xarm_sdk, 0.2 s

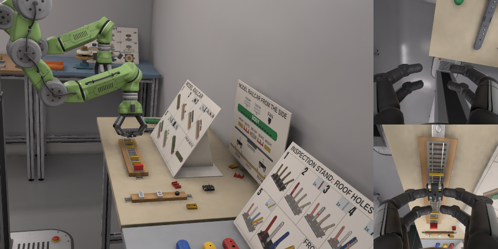R 438 -175 63, 2 -25 -97, 100 7 0, 24, tips 18 -21 131, 18 19 131, -18 15 129, -18 -15 129. L 360 227 188, 0 0 -100, 15 -99 0, 47, tips 18 32 131, 18 -31 130, -18 -31 130, -18 31 130. Base. Camera 180 -1718 681, 28 90 -33, 96 -27 9
right.set_servo_cartesian([438.2, -174.8, 63.3, 180.0, 14.7, 93.8])
right.set_gripper_position(160)
right.move_thumb(18.4, -20.6, 130.9)
right.move_index(18.4, 19.2, 130.8)
right.move_middle(-18.4, 14.7, 129.4)
right.move_ring(-18.4, -14.8, 129.4)
left.set_servo_cartesian([360.4, 227.4, 187.7, -180.0, 0.2, 8.5])
left.set_gripper_position(317)
left.move_thumb(18.4, 31.7, 130.6)
left.move_index(18.4, -31.3, 130.1)
left.move_middle(-18.4, -31.3, 130.1)
left.move_ring(-18.4, 31.3, 130.1)
base.move(0.0, 0.0, 0.0)

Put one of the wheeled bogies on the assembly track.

right.set_servo_cartesian([437.6, -187.5, 48.5, 180.2, 14.8, 90.0])
right.set_gripper_position(60)
right.move_thumb(18.4, -18.4, 130.0)
right.move_index(18.4, 15.2, 129.4)
right.move_middle(-18.4, 15.1, 129.4)
right.move_ring(-18.4, -15.3, 129.6)
left.set_servo_cartesian([360.3, 227.5, 187.7, -179.9, 0.2, 8.5])
left.set_gripper_position(320)
left.move_thumb(18.4, 31.6, 130.0)
left.move_index(18.4, -31.6, 130.2)
left.move_middle(-18.4, -31.6, 130.2)
left.move_ring(-18.4, 31.6, 130.2)
base.move(0.0, -0.2, 0.0)
